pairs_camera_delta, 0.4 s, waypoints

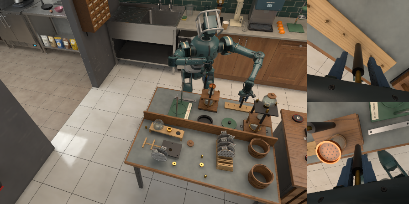R 475 -201 1789, 5 69 72, -95 -18 24, 18. L 836 -12 1844, 5 69 72, -98 16 -8, 44. Base. Camera 1480, -5 -69 -73

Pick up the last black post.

R: position x=+0 y=+0 z=+0 grip=-18 | L: position x=+0 y=+0 z=+0 rotation rx=+0.0 ry=-0.3 rz=-0.4 grip=-39 | base forward=+0 left=+0 turn_left=+0.0
